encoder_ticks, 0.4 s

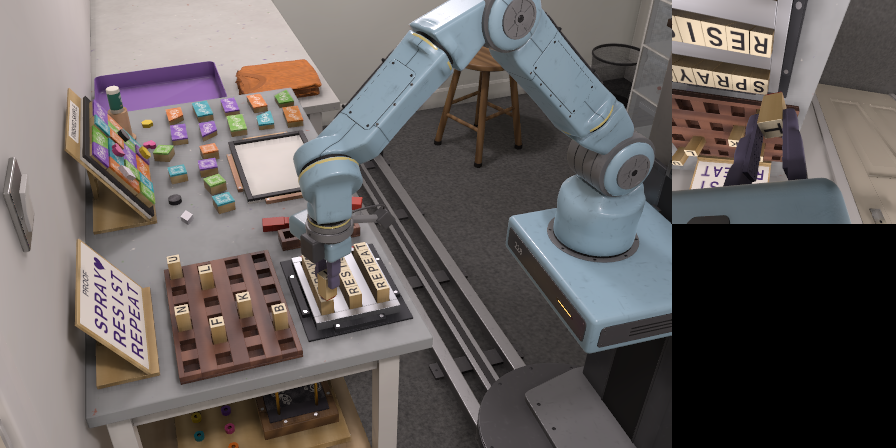R joints -7 37 8 91 -23 62 -23, 601 124 96, 1 0 -100, -41 91 0, 20. Torso joints 505. Base. Camera 779 939 794, -18 -79 -58, -97 25 -3
1963,2466,2144,3080,1788,2748,1788,20,505,0,0,2048

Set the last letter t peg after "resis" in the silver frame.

1965,2448,2088,3117,1838,2722,2014,0,505,0,0,2048
